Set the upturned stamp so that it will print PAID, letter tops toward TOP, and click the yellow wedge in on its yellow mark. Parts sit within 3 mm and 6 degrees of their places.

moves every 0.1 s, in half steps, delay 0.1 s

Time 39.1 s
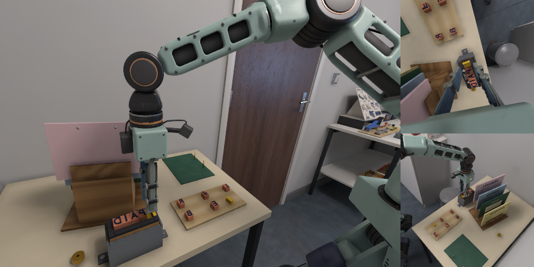C521 R475573337500600501545501411034e556474351

R575496551502492495500
R587520556502490495500e550464536
R587530556502490495500
R583534553504490494500
R584536555504490494500
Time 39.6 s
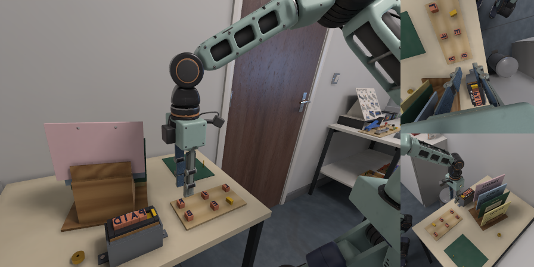C521 R493573350503600503551501414034e569463358

R584534555502492495500
R587534556502492495500
R586534554504490494500
R583534553504490494500
R578532551502492495500
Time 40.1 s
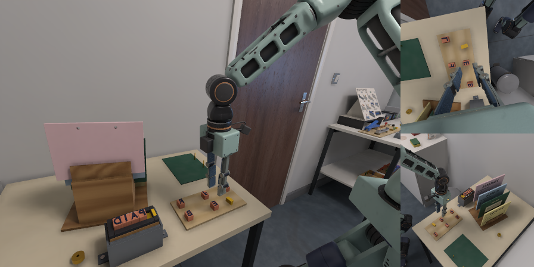C521 R519584366507600506560501420034e580457363

R572530548503494496500
R548530530503496496500
R522528514501498497500
R507520505
hold
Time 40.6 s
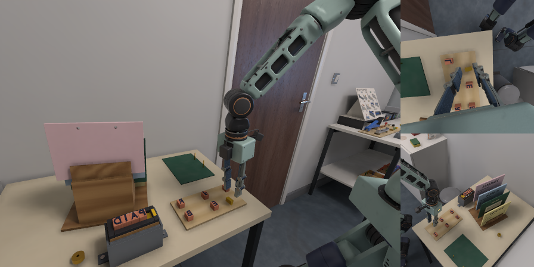C521 R532591375509599508563500422034e584456366

hold
hold
R499512498e494508510
R499526498500498500500
R499530498
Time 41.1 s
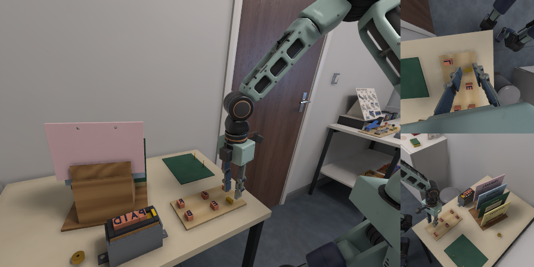C521 R532594375510599508563500423034e583457367

R499526498
R500514500
hold
R500500500
R500500500500500500466
hold
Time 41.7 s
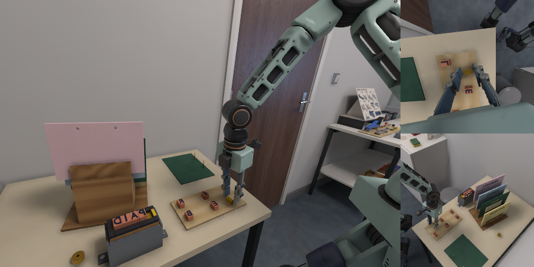C521 R532599375510599508564500423034e580460369

hold
hold
hold
hold
R500498500
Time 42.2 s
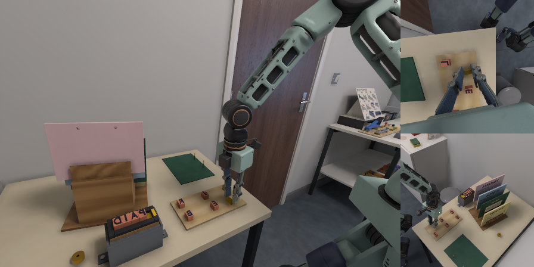C521 R532599375510599508564500423023e580460369

R500484500
R497468499
R484450490501502502500
R465442477503502501500
R443452461504504500500
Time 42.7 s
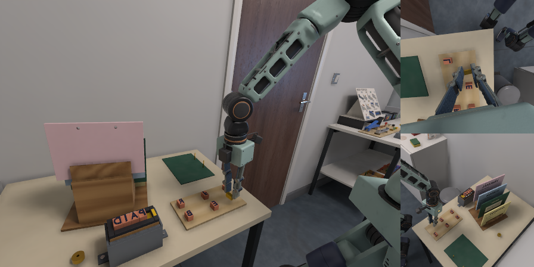C521 R530592374509599508563501423023e583457366

R425466449505506502500
R416474445504506503500
R416474445504506505500
R418474444504506505500
R418474444504506505500
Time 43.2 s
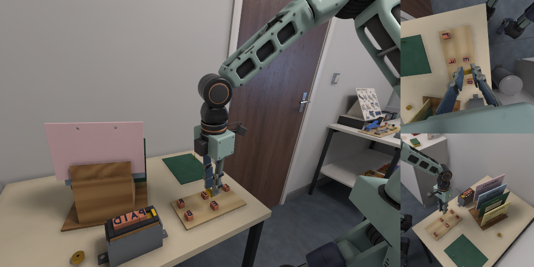C521 R511582361508599512559505420023e575458359

R416472445504506505500
R416472445504506505500e456532472
R416474445504506505500
R420476448504506505500
R425480449504504505500
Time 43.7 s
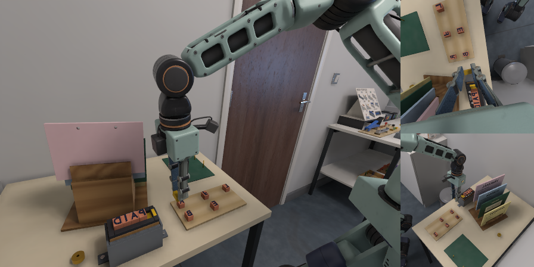C521 R489574345506599516554510417023e562466350

R435490456504504505500
R456508472
R478520486502502504500
R494518496
hold
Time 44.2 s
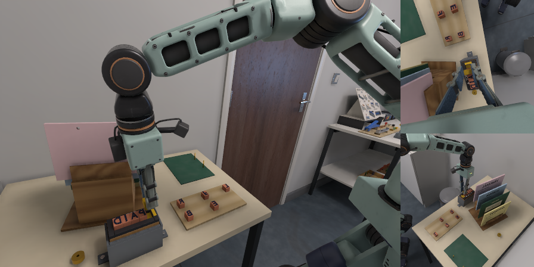C521 R474574336504598519551514415023e552476342

hold
hold
hold
R506500504
R510502506
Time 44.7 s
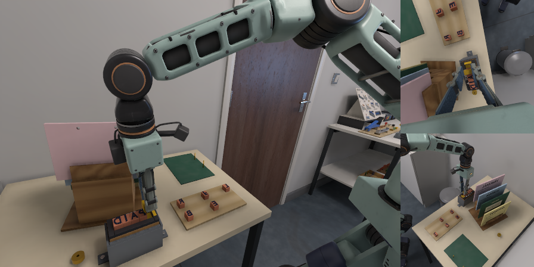C521 R474574336503598519551515415023e552476342

R511502508
R507504505
R505510502499500498500
R503514501
R500516500
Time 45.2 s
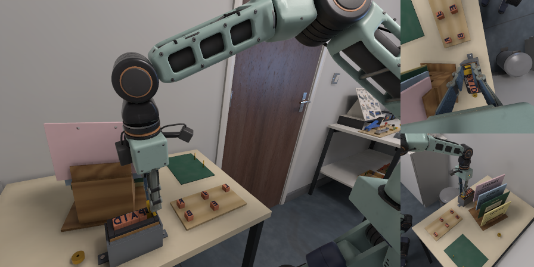C521 R476576337504598518551514415023e554474343

R500516500
R497514499
R496510497
R498506496
R501504497498500501500
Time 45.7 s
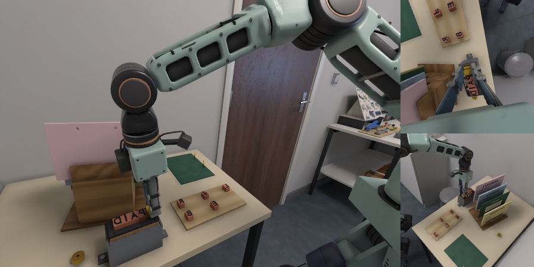C521 R476579337504598518551514415023e552476343

R500504500492500497500
R497506504485500492500
R495510504484500490500
R495512504487500491500
R499508503491500495500
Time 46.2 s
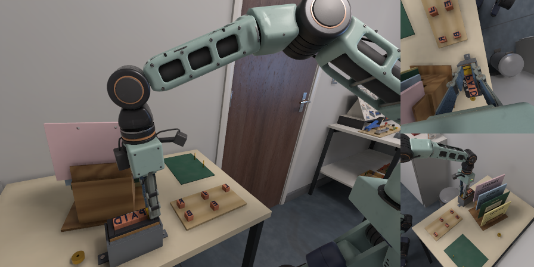C521 R475581337509599509551503414023e550480347

hold
R500508500
hold
R500508500502500499510
R500508500502500499508
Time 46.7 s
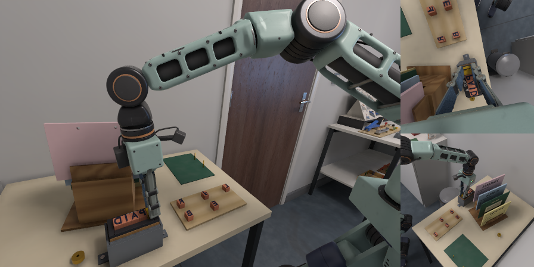C521 R475581338510599506551500414023e550482348

hold
hold
hold
hold
R500500500499500503500
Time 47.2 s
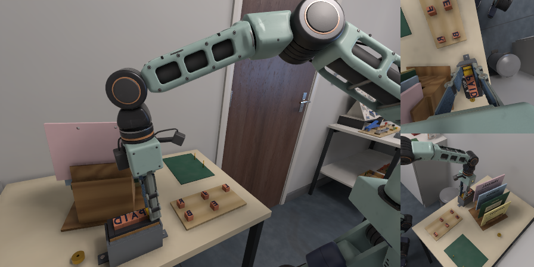C521 R475582338511599506551500414031e549483348

R501494502496500506500
R503488501494500512500
R503484501493500514500
R504484503493500512500
R504492503495500507500
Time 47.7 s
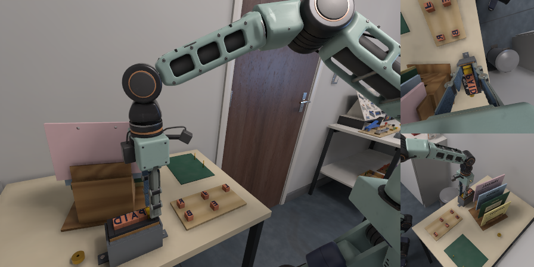C521 R476579338502600502551501414031e554477351

R502498499
hold
R499500498500500500469
R500500500
hold
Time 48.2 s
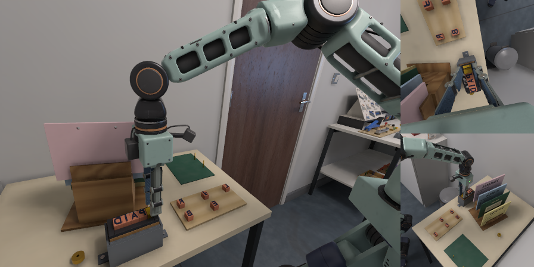C521 R476579338500600500551500414026e556475353

hold
hold
hold
R500502500
R500508500
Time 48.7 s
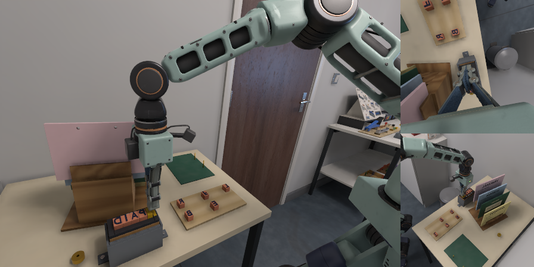C521 R476579338500600500551500414000e556475353

R500514500
R500518500
R500516500
R500522500
R500528500
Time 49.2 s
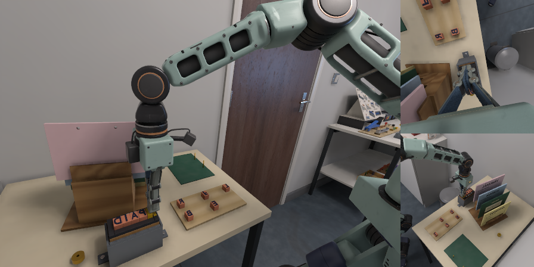C521 R476580338499600500551501414000e555475353

R500532500
R500534500
hold
hold
R500520500
R500508500e496506506
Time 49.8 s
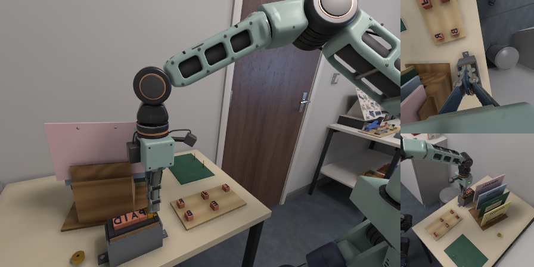C521 R476581338499600500551501414000e555475353

R500496500
R500486500499500498525
R500484500
hold
hold
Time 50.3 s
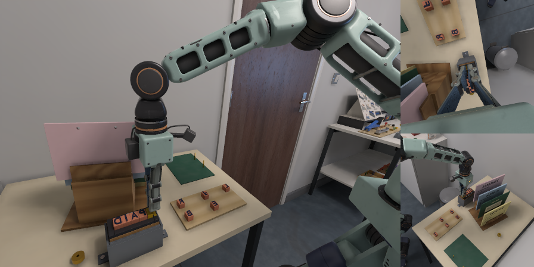C521 R476579338500600500551500414006e556475354

hold
hold
R500502500
R500506500
R500512500
R500516500
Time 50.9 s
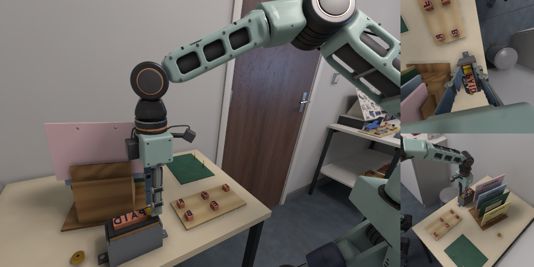C521 R476579338500600500551500414031e556475354

R500514500
R498508501
hold
hold
R502500499500500500482
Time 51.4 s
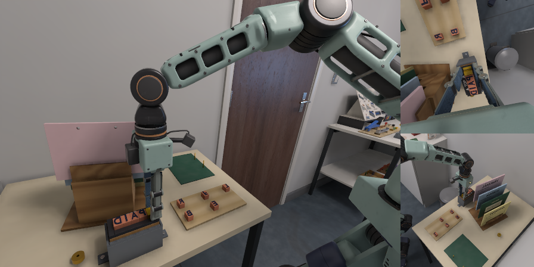C521 R476582338500600500551500414031e555476354

hold
R500500500
hold
hold
hold
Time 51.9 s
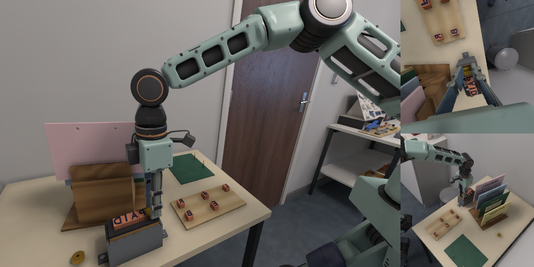C521 R476582338500600500551500414023e555476354

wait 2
R500498500
R500496500
hold
R499494498
hold
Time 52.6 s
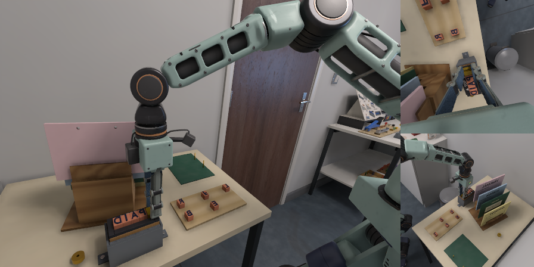C521 R476581338500600500551500414023e555476354

hold
R500500500
hold
hold
R500504500
R500506500500500500517
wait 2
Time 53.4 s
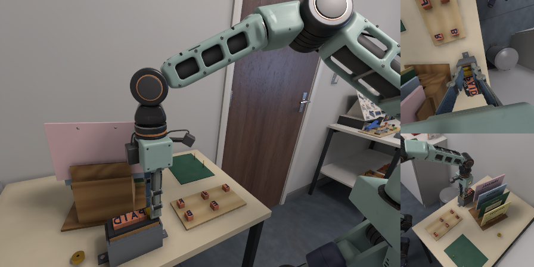C521 R476582338500600500551500414024e555476354

hold
R500498500500500500520
R500482500
R504462500500500504500
R521442501501500520500
